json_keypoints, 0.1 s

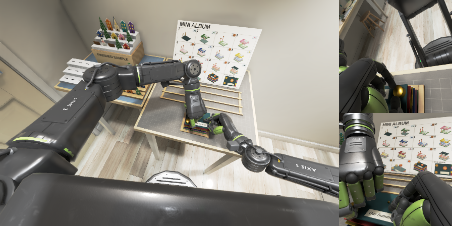R 377 -135 63, 38 65 -66, 91 -17 37, 0, tips 21 44 80, 17 50 125, 6 44 74, -10 40 66, -22 39 60. L 379 -62 57, -1 -1 -100, 94 33 -1, 5, tips 16 -35 106, 19 -64 108, 6 -45 62, -10 -42 56, -22 -41 51. Base. Head 5 57. Camera 92 1 547, 55 5 -83, 9 -100 0
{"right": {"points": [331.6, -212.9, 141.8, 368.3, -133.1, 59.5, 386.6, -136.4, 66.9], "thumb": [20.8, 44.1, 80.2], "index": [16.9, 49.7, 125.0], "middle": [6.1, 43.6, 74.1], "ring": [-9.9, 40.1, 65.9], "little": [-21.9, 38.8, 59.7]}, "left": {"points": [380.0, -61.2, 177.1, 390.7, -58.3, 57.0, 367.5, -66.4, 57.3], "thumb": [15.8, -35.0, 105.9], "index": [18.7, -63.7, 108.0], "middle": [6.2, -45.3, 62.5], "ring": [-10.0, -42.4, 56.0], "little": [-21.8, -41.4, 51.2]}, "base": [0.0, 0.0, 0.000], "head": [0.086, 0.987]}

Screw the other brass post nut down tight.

{"right": {"points": [332.3, -212.5, 140.0, 368.8, -133.1, 57.1, 387.1, -136.5, 64.4], "thumb": [20.8, 44.3, 80.3], "index": [14.9, 55.6, 126.0], "middle": [6.1, 43.6, 74.0], "ring": [-9.9, 40.1, 65.8], "little": [-22.1, 38.7, 60.0]}, "left": {"points": [379.6, -57.3, 175.2, 393.6, -52.8, 55.2, 365.3, -62.5, 55.3], "thumb": [18.8, -31.0, 106.9], "index": [17.7, -68.7, 108.0], "middle": [6.2, -44.6, 62.7], "ring": [-10.5, -42.0, 56.5], "little": [-21.3, -41.1, 51.8]}, "base": [0.1, 0.1, 0.000]}
